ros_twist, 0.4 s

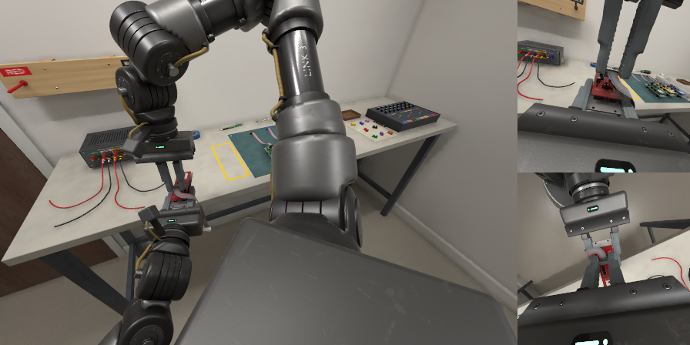R 382 -320 171, -6 12 -99, 86 50 1, 16. L 395 -340 121, 50 -87 0, -87 -50 0, 39. Camera 82 -80 485, 28 -72 -64, -93 -36 0

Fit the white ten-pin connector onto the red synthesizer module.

right_twist: {linear: {x: 0.002, y: -0.002, z: -0.003}, angular: {x: 0.00, y: 0.00, z: 0.00}}
right_gripper: {position: 0.009}
left_twist: {linear: {x: 0.000, y: 0.000, z: 0.000}, angular: {x: 0.00, y: 0.00, z: 0.00}}
left_gripper: {position: 0.030}
